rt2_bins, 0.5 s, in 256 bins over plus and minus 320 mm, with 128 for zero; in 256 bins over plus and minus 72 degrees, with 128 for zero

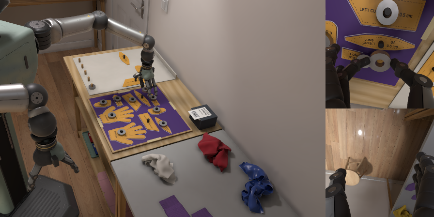R 490 -300 339, 0 0 -100, 50 87 0, 126, tips 0 -75 145, 23 74 147, 0 74 147, -23 74 147. L 469 626 84, 0 0 -100, -84 54 0, 36, tips 0 28 145, 23 -78 145, 0 -25 146, -23 -78 145. Base. Camera 973 -829 1197, -20 75 -63, 94 33 10

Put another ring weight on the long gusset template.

0 128 128 128 128 128 128 0 128 128 128 128 128 128 128 128 128 128 128 128 123 122 118 130 123 128 213 128 128 128 128 128 128 128 128 128 128 128 128 128 128 128
